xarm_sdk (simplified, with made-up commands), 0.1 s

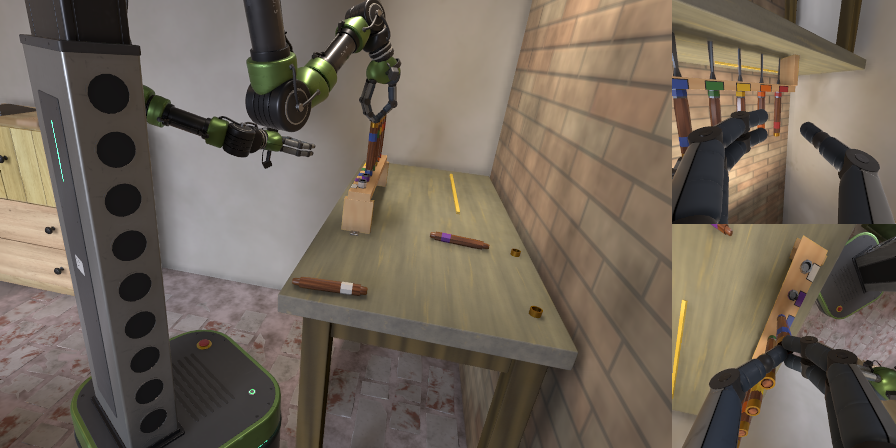R 508 -190 1028, -5 3 -100, -88 47 5, 0, tips 0 -5 143, 12 7 145, -12 7 145. L 480 44 901, 91 -38 -18, 40 92 4, 35, tips 0 27 146, 12 -26 146, -12 -25 147. Base. Camera -362 -863 1181, 68 61 -39, 69 -72 8
right.set_servo_cartesian([507.9, -190.5, 1027.8, 177.0, 0.2, -118.1])
right.set_gripper_position(0)
right.move_thumb(0.0, -5.3, 142.7)
right.move_index(11.5, 6.7, 144.7)
right.move_middle(-11.5, 6.7, 144.8)
left.set_servo_cartesian([479.9, 43.5, 900.9, 167.5, 79.1, 144.4])
left.set_gripper_position(238)
left.move_thumb(0.0, 26.9, 145.7)
left.move_index(11.5, -25.7, 146.3)
left.move_middle(-11.5, -25.5, 146.6)
base.move(0.0, 0.0, 0.0)

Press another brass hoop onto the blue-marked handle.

right.set_servo_cartesian([507.4, -190.6, 1024.5, 176.2, -0.1, -118.1])
right.set_gripper_position(154)
right.move_thumb(0.0, -23.4, 149.2)
right.move_index(11.5, 17.3, 149.2)
right.move_middle(-11.5, 17.2, 148.8)
left.set_servo_cartesian([481.4, 43.1, 900.6, 167.8, 79.0, 144.6])
left.set_gripper_position(239)
left.move_thumb(0.0, 26.8, 145.8)
left.move_index(11.5, -25.2, 146.5)
left.move_middle(-11.5, -25.0, 146.5)
base.move(-0.1, 0.1, 0.0)
